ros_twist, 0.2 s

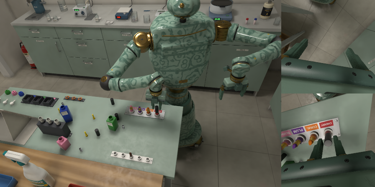R 349 -215 77, 0 -1 -100, 35 94 -1, 30. L 399 199 133, 0 0 -100, 0 100 0, 110. Base. Camera 1125 -323 952, -72 2 -69, 12 99 -9

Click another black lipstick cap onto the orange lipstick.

right_twist: {linear: {x: 0.001, y: 0.000, z: 0.024}, angular: {x: 0.00, y: 0.00, z: 0.00}}
right_gripper: {position: 0.030}
left_twist: {linear: {x: 0.000, y: 0.000, z: 0.000}, angular: {x: 0.00, y: 0.00, z: 0.00}}
left_gripper: {position: 0.110}
cmd_vel: {linear: {x: 0.000, y: 0.000}, angular: {z: 0.00}}
